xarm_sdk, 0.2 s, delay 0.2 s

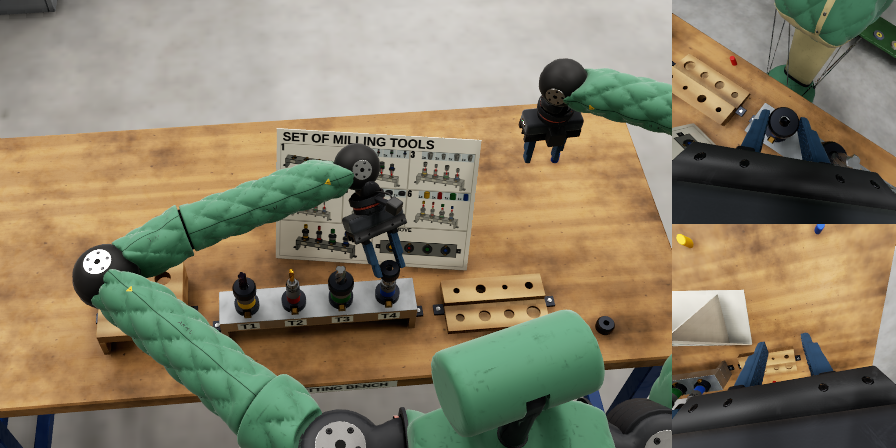R 721 -204 1052, 0 0 -100, 8 -100 0, 47. L 513 123 984, -61 -27 -74, -41 91 0, 40. Base. Camera -387 272 2426, 57 -3 -82, -5 -100 0
right.set_servo_cartesian([721.1, -203.7, 1051.9, -180.0, -0.2, 4.6])
right.set_gripper_position(364)
left.set_servo_cartesian([513.4, 123.5, 984.2, 179.8, -42.0, -156.0])
left.set_gripper_position(308)
base.move(0.0, 0.0, 0.0)

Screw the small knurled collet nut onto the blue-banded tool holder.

right.set_servo_cartesian([720.9, -203.7, 1051.9, -180.0, -0.2, 4.6])
left.set_servo_cartesian([513.5, 124.0, 974.0, 179.8, -42.0, -155.9])
left.set_gripper_position(232)
